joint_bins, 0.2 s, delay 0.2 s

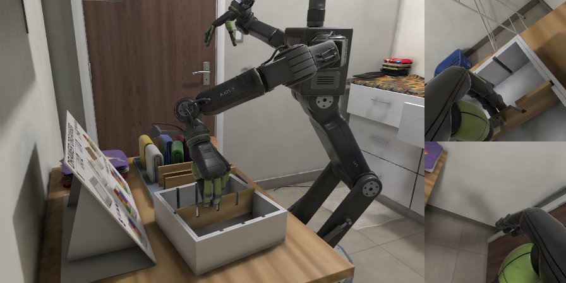R joints 118 56 -72 129 -88 101 -107, 364 -187 425, 0 0 -100, 100 0 0, 96, tips 15 -12 123, 21 106 124, 4 106 125, -13 107 122, -28 104 102. L joints 88 55 -116 56 72 -87 121, 467 598 93, -5 0 -100, 44 -90 -2, 1, tips 16 -38 124, 24 -55 126, 7 -55 126, -10 -43 56, -22 -42 51. Torso joints 459. Base. Camera 507 1311 488, -7 -94 -32, -100 7 0

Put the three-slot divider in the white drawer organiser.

128 128 128 128 128 128 128 255 128 128 128 128 128 128 128 128 128 128 128 128 128 128 128 126 128 128 127 128 130 129 0 128 128 128 128 128 128 128 128 128 128 128 128 128 128 128 128 128 128 128
